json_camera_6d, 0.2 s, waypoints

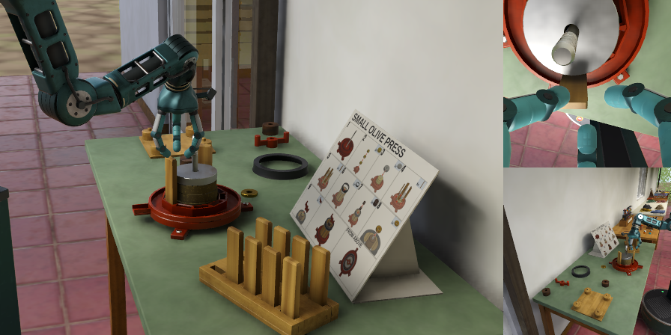R -170 -41 1648, -4 95 32, 13 32 -94, 37, tips 0 -27 153, 23 13 153, -23 13 152. Base. Camera 723, 3 -94 -35
{"arm": {"position": [-0.170, -0.041, 1.648], "rotation": [0.991, -0.006, 0.134, 0.129, 0.318, -0.939], "gripper": 0.037, "thumb": [0.000, -0.027, 0.153], "index": [0.023, 0.013, 0.153], "middle": [-0.023, 0.013, 0.152]}, "base": [0.000, 0.000, 0.000]}

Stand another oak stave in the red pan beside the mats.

{"arm": {"position": [-0.143, -0.036, 1.611], "rotation": [0.989, -0.011, 0.151, 0.146, 0.329, -0.933], "gripper": 0.036, "thumb": [0.000, -0.027, 0.152], "index": [0.024, 0.014, 0.153], "middle": [-0.023, 0.014, 0.152]}, "base": [0.000, 0.000, 0.000]}
